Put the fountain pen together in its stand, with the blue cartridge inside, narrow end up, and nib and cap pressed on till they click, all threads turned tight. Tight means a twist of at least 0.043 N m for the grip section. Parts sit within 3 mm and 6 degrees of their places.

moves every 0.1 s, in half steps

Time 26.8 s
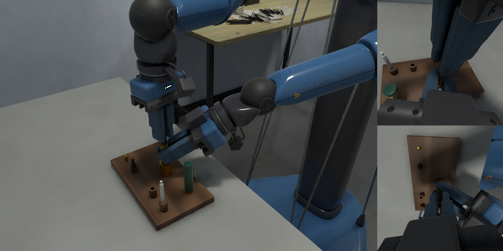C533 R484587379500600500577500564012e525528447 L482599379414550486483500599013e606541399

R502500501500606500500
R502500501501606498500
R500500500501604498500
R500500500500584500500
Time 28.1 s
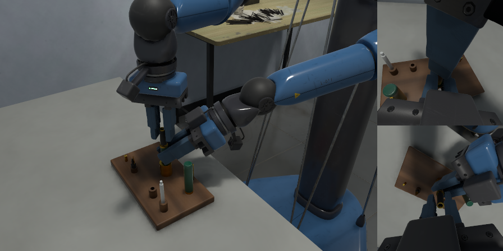C533 R484587379500600500596500471020e525528447 L482599379414550486483500599013e606541399

R500500500500478500500
R500500500500452500500
R500500500500424500500
R500500500500404500500
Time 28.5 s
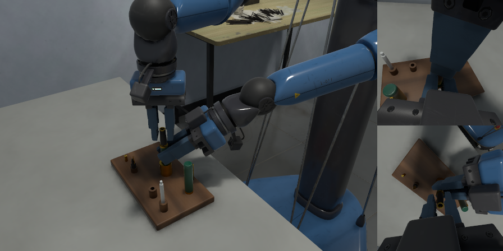C533 R484587379500600500600500505020e525528447 L482599379414550486483500599013e606541399

R500500500500396500500
R500500500500394500500
R500500500501392498500
R500500500501392498500
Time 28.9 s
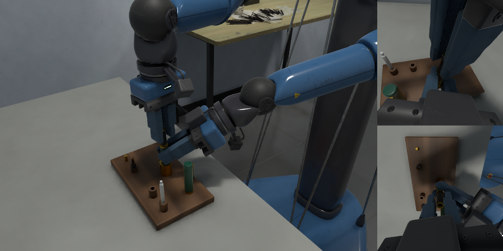C533 R484587379500600500565500576020e525528447 L482599379414550486483500599013e606541399

R500498500500394500500
R500498500500394500500
R500500500500394500500
R500500500500394500500
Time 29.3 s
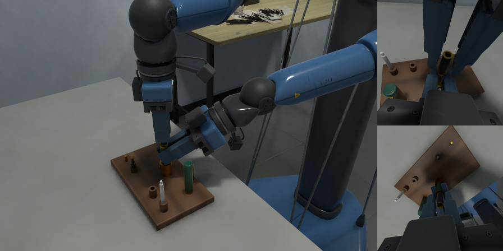C533 R484587379500600500489500599020e525528447 L482599379414550486483500599013e606541399

R500500500500394500500
R500500500500394500500
R500500500500394500500
R500500500501394498500
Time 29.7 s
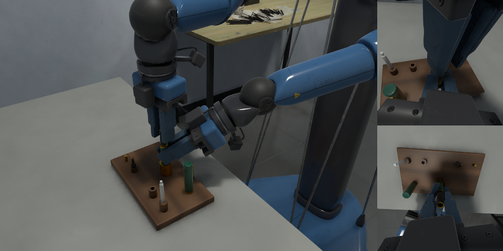C533 R484587379500600500420500560020e525528447 L482599379414550486483500599013e606541399

R500500500501392498500
R500498500500392500500
R500498500500394500500
R500500500500394500500
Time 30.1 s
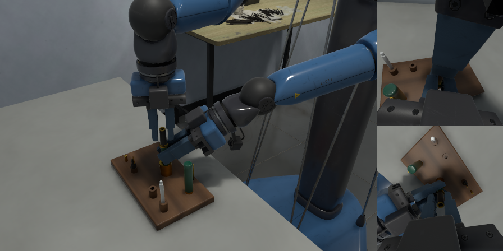C533 R484587379500600501401500483020e525528447 L482599379414550486483500599013e606541399

R500500500500394500500
R500500500500394500500
R500500500500394500500
R500500500500396500480
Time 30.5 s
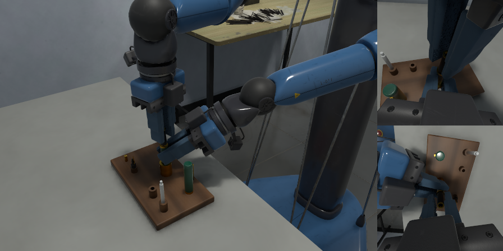C533 R484587379500600501445500417020e525528447 L482599379414550486483500599013e606541399

R500500500500416500500
R500500500500444500500
R500500500500490500500
R500500500500536500500
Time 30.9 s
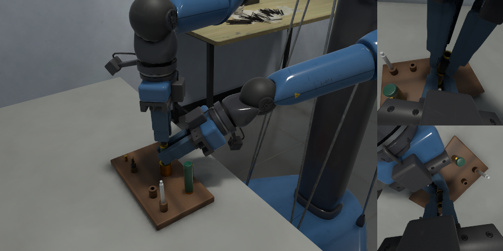C533 R484587379500600500482500402012e525528447 L482599379414550486483500599013e606541399

R499500502500574500500
R499500502500596500500
R502500501500604500500
R502500501500606500500
